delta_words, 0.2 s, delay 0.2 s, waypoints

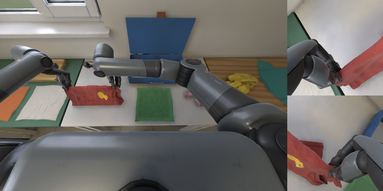R -181 501 321, 2 85 -53, -1 53 85, 0, tips 15 38 124, 24 53 126, 6 53 125, -13 48 121. L -464 500 313, 1 85 -53, 1 -53 -85, 0, tips 16 -37 124, 24 -50 125, 6 -50 125, -13 -48 121. Base. Head 0 63. Camera 625, 0 89 45, 100 0 0

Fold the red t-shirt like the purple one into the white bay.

R down 24 away 26 tipaway 0 open 1t506535483i498478490m500489494r500500500 L down 24 away 25 tipaway 1t505467484i498521490m500511494r500500500 B500500500 E497499
